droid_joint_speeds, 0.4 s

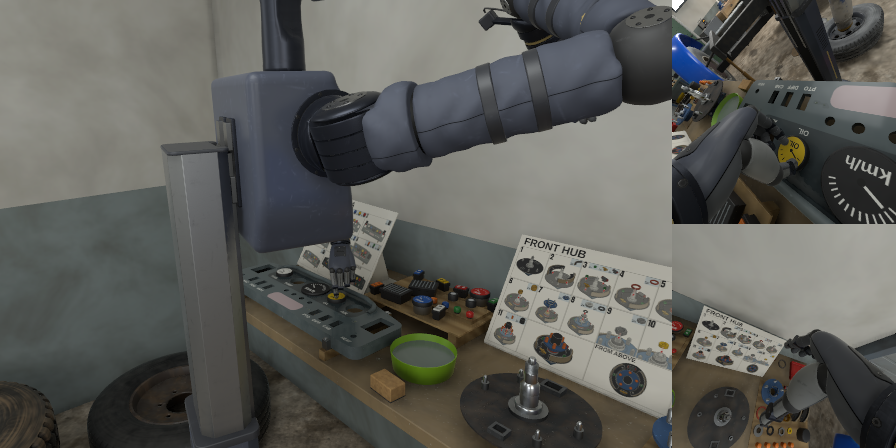R joints 110 47 -75 115 80 -97 66, 487 -169 1439, 0 0 -100, 100 0 0, 96, tips 15 -12 123, 21 106 124, 4 106 125, -13 107 122, -28 104 102. L joints -2 63 -27 90 97 -75 -113, 294 375 935, 0 1 -100, 40 92 1, 12, tips 16 -26 124, 16 -64 124, 6 -43 74, -10 -40 66, -22 -39 60. Torso joints 933. Base. Camera -215 -794 1492, 39 88 -27, 91 -41 -3

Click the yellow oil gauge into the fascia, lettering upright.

[0.01, 0.05, 0.02, 0.05, 0.02, 0.00, 0.00, 0.00, 0.000, 0.000, 0.000, 0.000, 0.000, 0.000, 0.000, 0.000, 0.000, 0.000, 0.000, 0.000, 0.000, 0.000, 0.000, -0.11, 0.22, 0.11, 0.33, 0.11, 0.02, 0.20, 0.37, 0.000, 0.059, -0.006, 0.003, -0.073, -0.012, 0.000, 0.000, 0.000, 0.000, 0.000, 0.000, 0.000, 0.000, 0.000, 0.001, 0.000, 0.000, 0.000]
